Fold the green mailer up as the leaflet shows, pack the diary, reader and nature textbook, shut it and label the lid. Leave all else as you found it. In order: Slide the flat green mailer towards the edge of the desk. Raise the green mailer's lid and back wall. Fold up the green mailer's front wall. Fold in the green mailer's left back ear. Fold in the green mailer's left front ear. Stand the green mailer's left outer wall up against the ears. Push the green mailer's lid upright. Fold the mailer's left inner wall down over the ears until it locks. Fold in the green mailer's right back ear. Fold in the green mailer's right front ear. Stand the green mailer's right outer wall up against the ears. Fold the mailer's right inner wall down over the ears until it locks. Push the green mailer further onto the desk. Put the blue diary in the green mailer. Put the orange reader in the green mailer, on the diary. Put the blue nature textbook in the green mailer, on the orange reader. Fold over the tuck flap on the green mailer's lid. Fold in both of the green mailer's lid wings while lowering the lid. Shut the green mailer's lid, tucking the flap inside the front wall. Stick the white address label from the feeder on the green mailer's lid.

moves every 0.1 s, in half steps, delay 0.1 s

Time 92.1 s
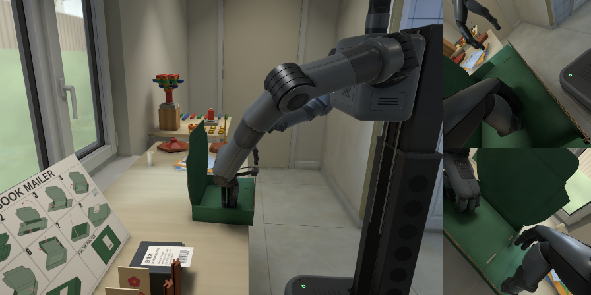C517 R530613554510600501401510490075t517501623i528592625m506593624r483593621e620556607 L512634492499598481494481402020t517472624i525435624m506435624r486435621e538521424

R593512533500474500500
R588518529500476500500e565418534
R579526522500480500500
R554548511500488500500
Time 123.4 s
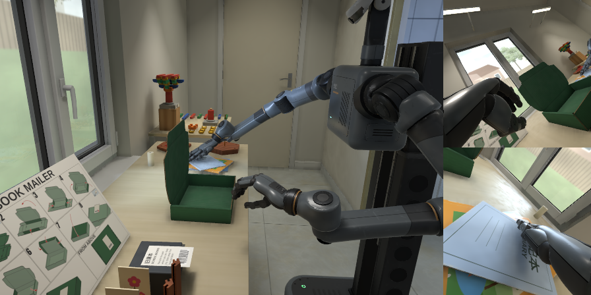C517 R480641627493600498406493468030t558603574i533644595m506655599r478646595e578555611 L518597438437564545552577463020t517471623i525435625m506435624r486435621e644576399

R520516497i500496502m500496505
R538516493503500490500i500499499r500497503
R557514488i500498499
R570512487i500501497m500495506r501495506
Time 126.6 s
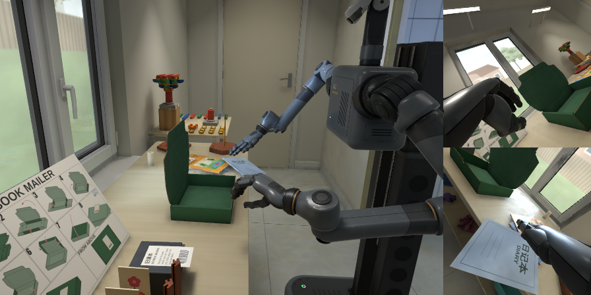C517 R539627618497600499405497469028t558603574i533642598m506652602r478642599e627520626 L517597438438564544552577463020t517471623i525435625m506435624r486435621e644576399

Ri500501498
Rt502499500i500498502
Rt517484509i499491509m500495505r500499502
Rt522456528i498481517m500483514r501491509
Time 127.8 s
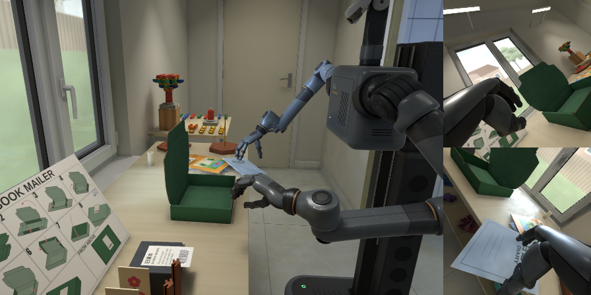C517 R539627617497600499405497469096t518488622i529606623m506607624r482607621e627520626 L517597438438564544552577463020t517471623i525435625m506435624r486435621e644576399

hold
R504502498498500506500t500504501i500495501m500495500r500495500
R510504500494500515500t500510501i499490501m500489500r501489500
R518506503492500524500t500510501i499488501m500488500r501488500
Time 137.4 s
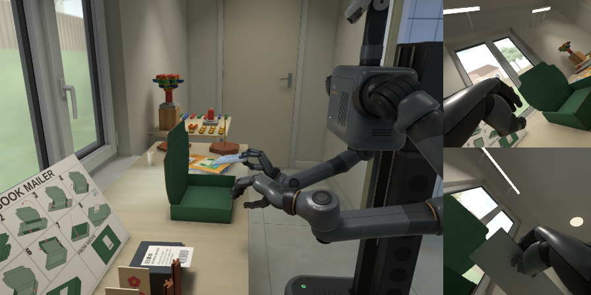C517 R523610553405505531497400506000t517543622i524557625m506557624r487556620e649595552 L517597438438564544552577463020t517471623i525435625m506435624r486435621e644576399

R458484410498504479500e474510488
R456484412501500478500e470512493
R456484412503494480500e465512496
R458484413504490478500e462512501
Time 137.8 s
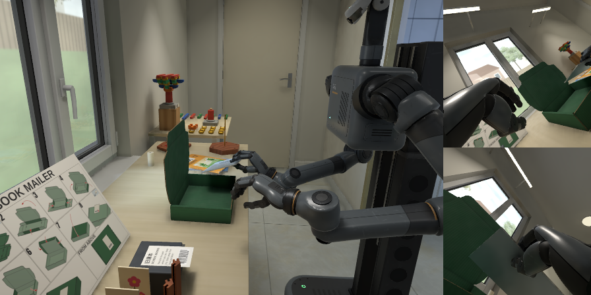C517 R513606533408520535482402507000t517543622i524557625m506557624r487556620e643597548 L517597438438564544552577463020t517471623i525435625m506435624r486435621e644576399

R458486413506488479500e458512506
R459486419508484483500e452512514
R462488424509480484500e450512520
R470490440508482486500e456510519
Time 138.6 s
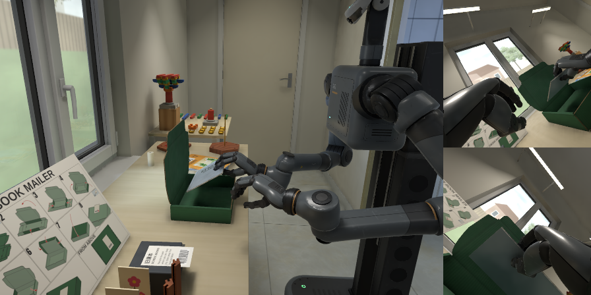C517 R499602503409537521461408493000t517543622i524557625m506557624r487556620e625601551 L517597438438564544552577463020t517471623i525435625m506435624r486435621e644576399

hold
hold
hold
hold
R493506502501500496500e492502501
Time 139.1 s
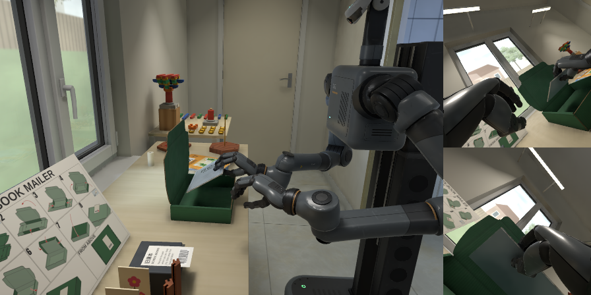C517 R499602503409537520461408493000t517543622i524557625m506557624r487556620e625601552 L517597438438564544552577463020t517471623i525435625m506435624r486435621e644576399

R483514502500502493500e482502504
R475520503499502492500e472502507
R472526504498500489500e466502512
R478532503500500490500e463502519
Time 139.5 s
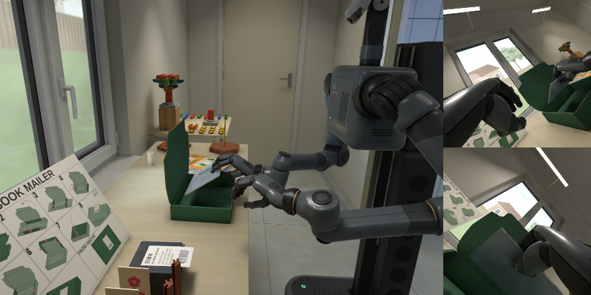C517 R495606504412542521456411494000t517543622i524557625m506557624r487556620e619602553 L517597438438564544552577463020t517471623i525435625m506435624r486435621e644576399

R482536504499500492500e463500522
R483538502499500492500e463498522
R484536501500500493500e463498522
R490532500e464498521
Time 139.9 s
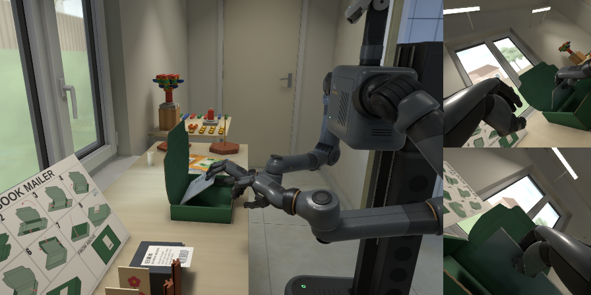C517 R491613504415548521450413494000t517543622i524557625m506557624r487556620e613601557 L517597438438564544552577463020t517471623i525435625m506435624r486435621e644576399

R496530499500500497500e466496522
R504530498498502499500e474496515
R513530500498504499500e489498504
R517526498498504499500e501500496
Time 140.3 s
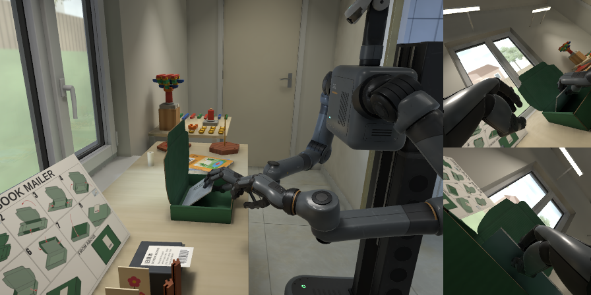C517 R490621504416549521448414495000t517543622i524557625m506557624r487556620e606601561 L517597438438564544552577463020t517471623i525435625m506435624r486435621e644576399

R514520498498504499500
hold
L500500500
R500500500
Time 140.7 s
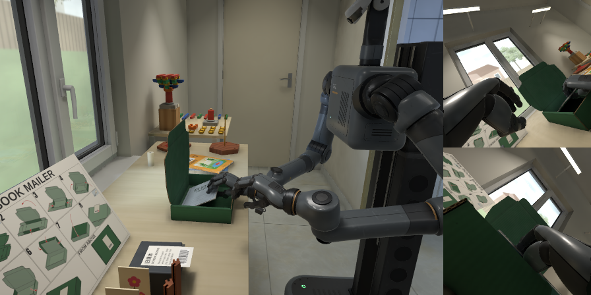C517 R493625504417550523448415497000t517542622i524557624m506556624r487555619e607601560 L517597438438564544552577463020t517471623i525435625m506435624r486435621e644576399

hold
Rt502521491i498481491m500493497r500498499
R500500500498500499500t501507498i499493498m500498499r500499500
R499500502497502500500t500499500i500501500m500501500r500501500
R499498502493504500500r500502500
R497494500488504499500t500499500i500502500m500502500r500502500
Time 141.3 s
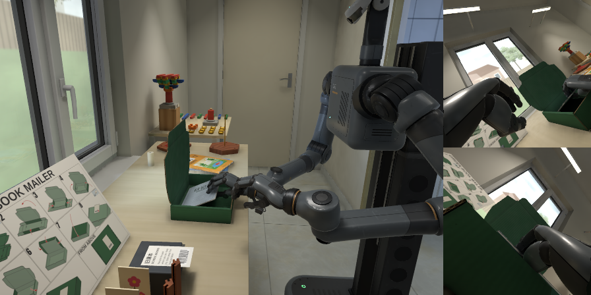C517 R493625504417550523448415498000t517540623i524557625m506557624r487555620e607601560 L517597438438564544552577463020t517471623i525435625m506435624r486435621e644576399

R498492503486506499500t500499500i500502500m500503500r500503500
R498492503485506496500t500494500i501506500m500506500r499506500
R500494500486506492500t500488500i501507500m500508501r499509501e496500502
R502500501486504485500t500487500m500505501r499507501e488498513
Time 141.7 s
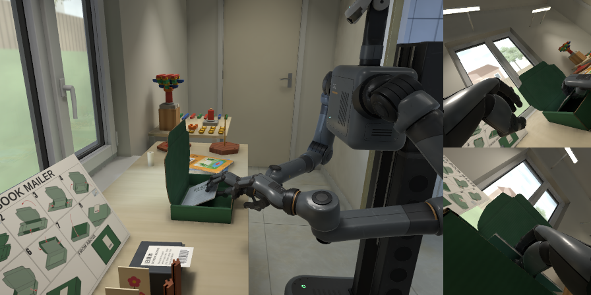C517 R492624504419554521447416509007t517537623i525560625m506560624r486559620e608601558 L517597438438564544552577463020t517471623i525435625m506435624r486435621e644576399

R504508501489502474500t500489499m500503500e486496519
R507510500490500470500m500501500e484496521
R510510500493500470500t500497500e482496521
R511510498493500472500e481494518
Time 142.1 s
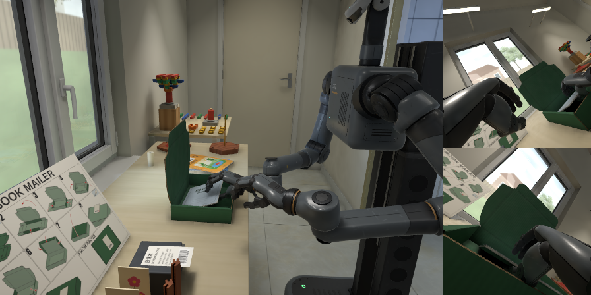C517 R494626504429569517433427517026t517523623i525566625m506566624r486566621e605600562 L517597438438564544552577463020t517471623i525435625m506435624r486435621e644576399

R511506498494500478500t500501501e490496513
R514500498495500484500t500503500
R518494499497500490500t500504500
R518486499t500504500
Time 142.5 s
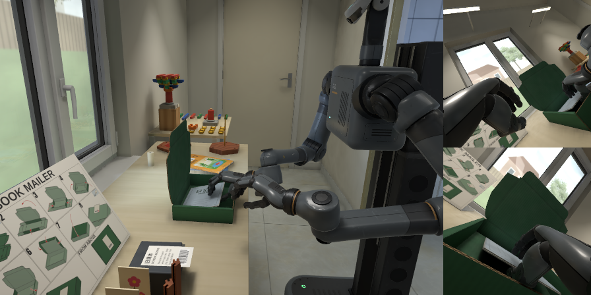C517 R497627504443581514422441520026t517523623i525566625m506566625r486566621e603600564 L517597438438564544552577463020t517471623i525435625m506435624r486435621e644576399

R521482498
R521476498t499503500
R527456498
R531438496t500501500
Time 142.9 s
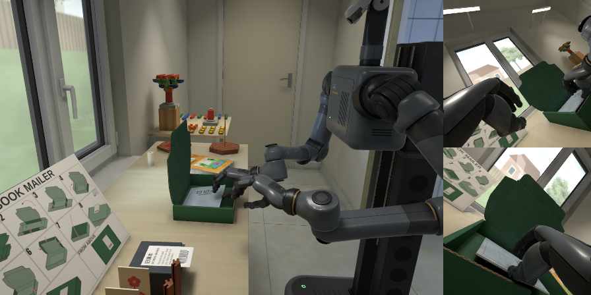C517 R502624504444581514421442520023t517527623i525566625m506566625r486566621e605600565 L517597438438564544552577463020t517471623i525435625m506435624r486435621e644576399

R530438497
R523452500
R511474498
R503492500
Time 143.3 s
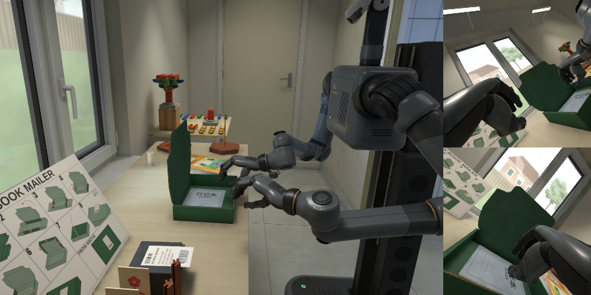C517 R508611503444581514421442520022t517528623i525566625m506566625r486566621e608600566 L518597438438564544552577463020t517471623i525435625m506435624r486435621e644576399

hold
hold
Ri500501500
Rt515505500i501513501m500505502r500502501
Rt538522493i503536498m500528505r499513503
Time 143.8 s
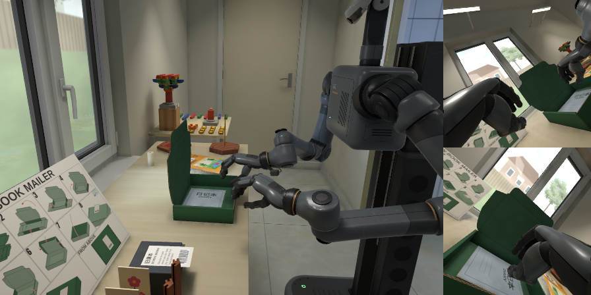C517 R508610503444581514421442520022t517528623i525567625m506566625r486566621e608600566 L517597438438564544552577463020t517471623i525435625m506435624r486435621e644576399

Rt549541478i506560485m500560496r496542500
Rt537555463i506558475m500572481r495558490
Rt505557457i504538476m500558472r494562474
Rt491538470i502519484
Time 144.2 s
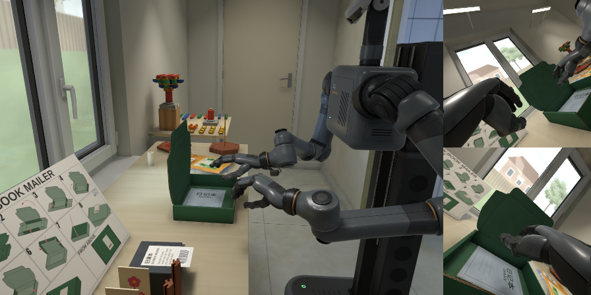C517 R508610503444581514421442520042t573573597i532630609m506633618r481615619e608600566 L517597438438564544552577463020t517471623i525435625m506435624r486435621e644576399

Rt488518486i501508492m500511490r498519484
Rt495504497i501504496m500504496r499506494
Rt496503498m500501499
R503502510500496507500t496503499i500501499
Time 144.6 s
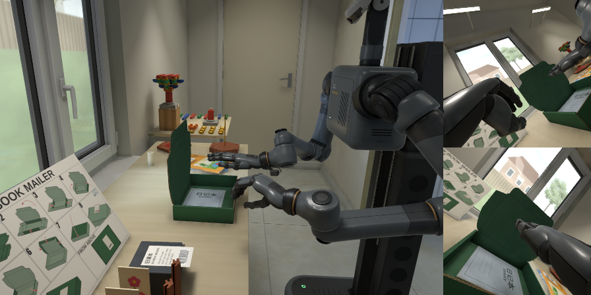C517 R508610503444581514421442520030t561601575i533642597m506653602r478645597e608600566 L517597438438564544552577463020t517471623i525435625m506435624r486435621e644576399

R506506522495494516500t497502499
R511508536491492526500r500500499
R512510544490492530500
R512512547490490533500r500500499
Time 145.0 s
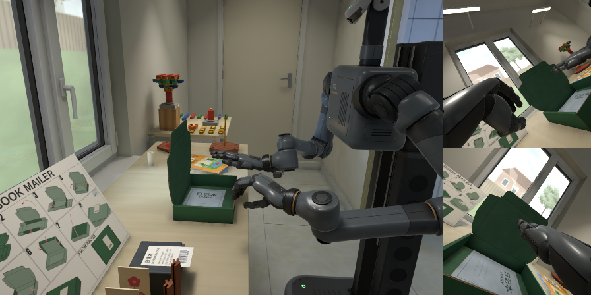C517 R509611509432573507429432520028t557603574i533643596m506653602r478644597e613599574 L517597438438564544552577463020t517471623i525435625m506435624r486435621e644576399

R512512547490488533500
R508512549490484530500r500500501
R503512552489480527500
R501512556492476524500e502460567
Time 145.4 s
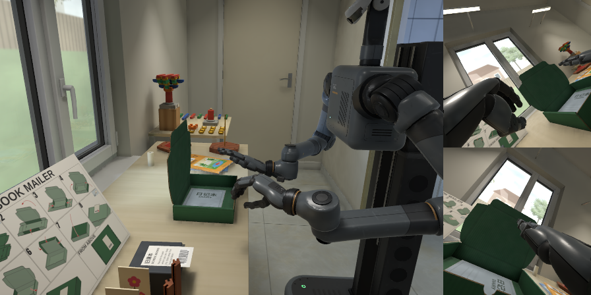C517 R511613519417555494445419519028t558603574i533643596m506653602r478645596e620594587 L517597438438564544552577463020t517471623i525435625m506435624r486435621e644576399

R498512559494472521500
R494512561496470519500r500500499
R493510560495470516500r500500499
R489508562497468508500
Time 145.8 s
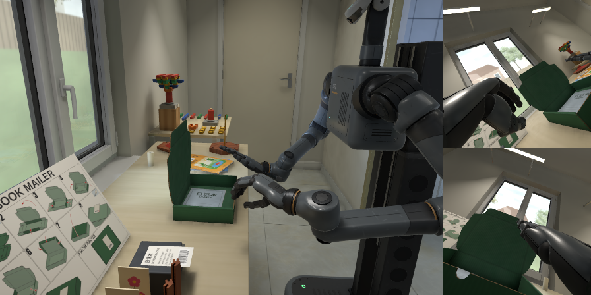C517 R510616532413541473455411511028t558603574i533643596m506653602r478644597e620584602 L517597438438564544552577463020t517471623i525435625m506435624r486435621e644576399

R485508564500466500500
R482508567502466497500
R483508565504466495500r500500501
R479506564507470488500e459436537
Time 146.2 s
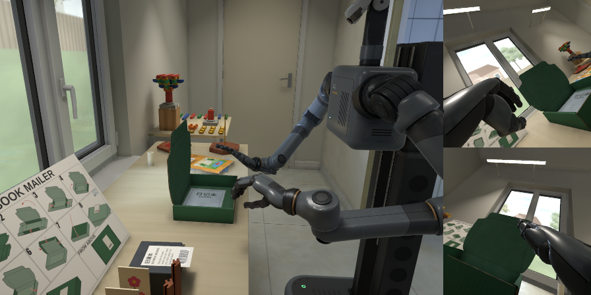C517 R507618546422541452454411498028t558603574i533643596m506653602r478644596e614571613 L517597438438564544552577463020t517471623i525435625m506435624r486435621e644576399

R476506562508474479500e462434534
R475504559509478474500e465438526
R475504559512480474500
R474504558513486472500
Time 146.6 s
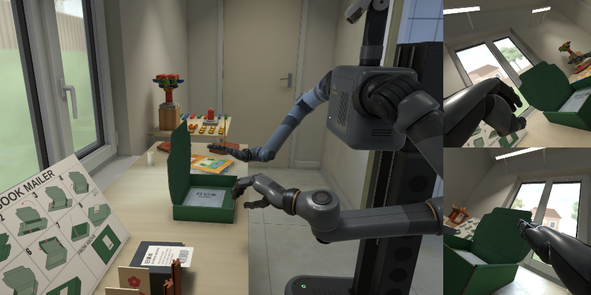C517 R502619559440556442443420482028t558603574i533643596m506653602r478644597e606557621 L517597438438564544552577463020t517471623i525435625m506435624r486435621e644576399

R472504557513492470500
R472504554514498468500
R471502551515504466500
R471502548515506466500
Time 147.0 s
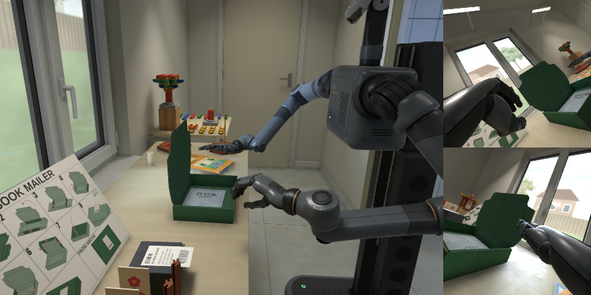C517 R497621572458574447427438471028t558603574i533643596m506653602r478644597e600547623 L517597438438564544552577463020t517471623i525435625m506435624r486435621e644576399

R472504547516506469500
R472504547515512471500
R472504544515518474500
R473504539515522476500
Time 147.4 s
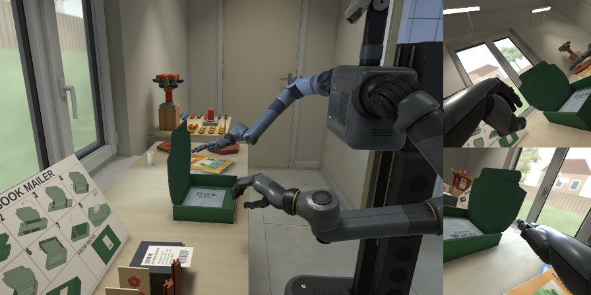C517 R490623584475588460411463473028t558603574i533643596m506653602r478644597e594538624 L517597438438564544552577463020t517471623i525435625m506435624r486435621e644576399

R473502539514524478500
R470502540514524478500
R470504540515524476500
R471504538513526480500
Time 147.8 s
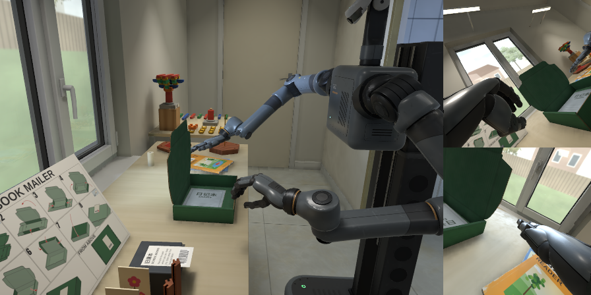C517 R485624592484595473403480486028t558603574i533643596m506653602r478644597e591536623 L517597438437564544552577463020t517471623i525435625m506435624r486435621e644576399

R471504535512530484500
R473504535514532488500
R472502534514532491500
R469502534513534492500
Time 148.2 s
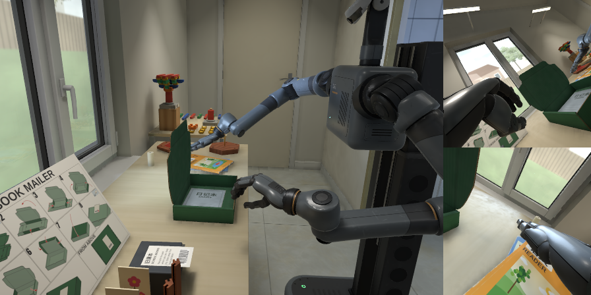C517 R479625600491598485401492507028t558603574i533643596m506653602r478644597e588540621 L517597438438564544552577463020t517471623i525435625m506435624r486435621e644576399

R467504533513534492500
R467506533513532492500
R466506532513532492500
R471504525510526493500
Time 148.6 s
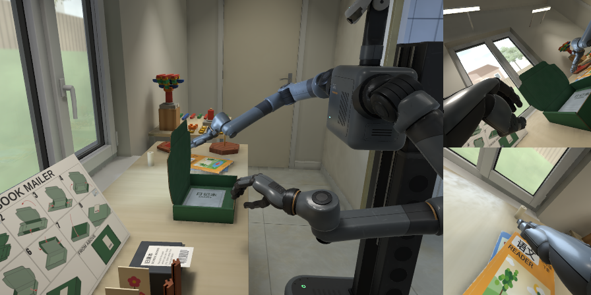C517 R472626608495600496405496532028t558603574i533643596m506653602r478644597e583546618 L517597438438564544552577463020t517471623i525435625m506435624r486435621e644576399

R478502519508520496500
R487502510
hold
R502500501500500500500
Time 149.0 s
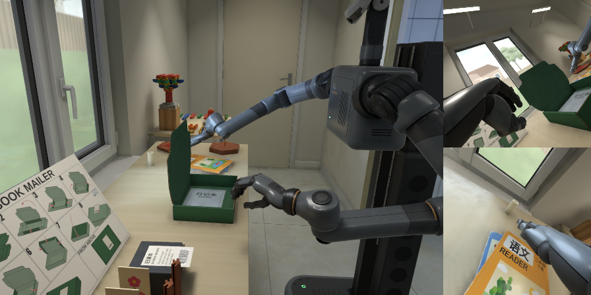C517 R468626612497600501410497543028t558603574i533643596m506653602r478644597e577549614 L517597438438564544552577463020t517471623i525435625m506435624r486435621e644576399

hold
R500502500
R500514500
R502532501500498500500
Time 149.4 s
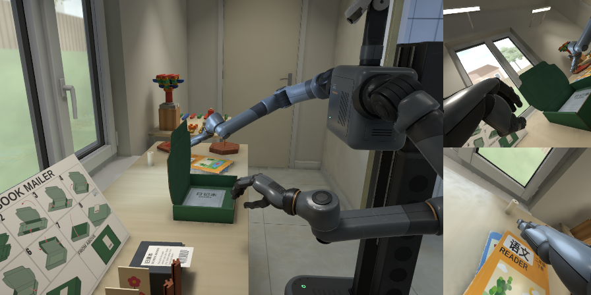C517 R468627612497600501410497543028t558603574i533643596m506653602r478644597e577549613 L517597438438564544552577463020t517471623i525435625m506435624r486435621e644576399

R502550501
R502560501
R502556501
R500544500
